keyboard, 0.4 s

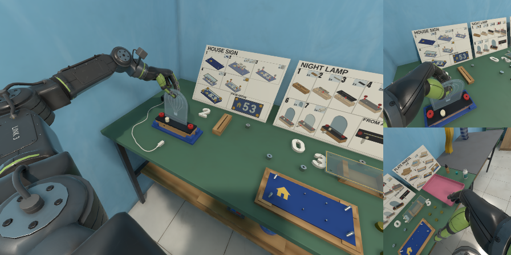R 473 197 -76, -6 65 76, 95 27 -17, 96, tips 15 -12 123, 21 106 124, 4 106 125, -13 107 122, -28 104 102. L -65 336 582, 51 82 -26, -59 11 -80, 0, tips 15 -39 124, 23 -54 125, 4 -52 125, -10 -43 56, -22 -41 51. Base. Head 39 41. Camera 1305, 0 66 75, 100 0 0

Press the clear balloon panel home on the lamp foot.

L> a3 f2 w1 k1 l1
